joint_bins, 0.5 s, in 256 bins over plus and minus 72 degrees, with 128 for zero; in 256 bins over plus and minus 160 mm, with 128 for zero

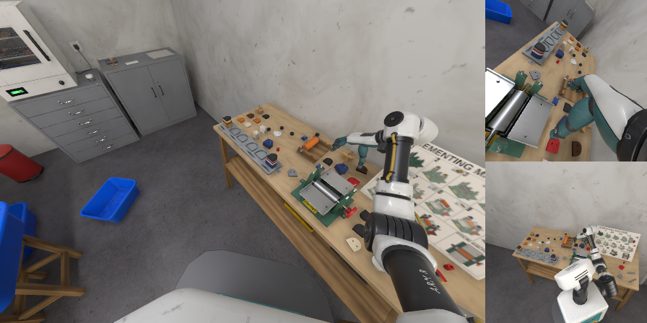R joints 46 22 76 46 -96 -43, 593 -323 194, 0 0 -100, 70 71 0, 96, tips 15 -12 123, 21 106 124, 4 106 125, -12 107 122, -29 105 102. Torso joints 388. Base. Camera 73 5 687, 64 13 -76, 19 -98 -1

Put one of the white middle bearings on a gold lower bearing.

128 129 127 130 128 128 255 128 128 128 128 128 128 128 128 128 128 128 128 128 128 128 128 200 209 120
